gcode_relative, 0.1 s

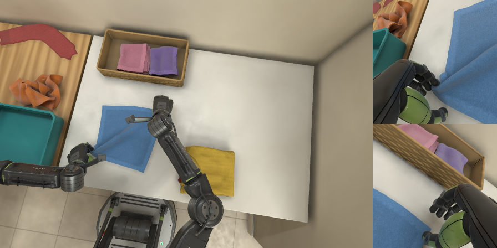R 652 -112 48, -2 13 -99, 100 9 -1, 34, tips 15 22 124, 21 72 126, 4 71 125, -13 72 121, -28 73 109. L 418 129 26, -7 -6 -100, -75 -66 10, 41, tips 15 -21 124, 20 -78 124, 3 -78 124, -12 -72 121, -28 -73 109. Base. Camera 449 -267 897, 19 3 -98, 16 -99 0

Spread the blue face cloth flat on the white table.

T2 G91 G1 X-1.6 Y1.8 Z0.3 A0.1 B-0.5 C-0.5 S37.8
T2 M100 (index) -0.2 1.3 0.1
T2 M100 (middle) 0.0 1.1 0.2
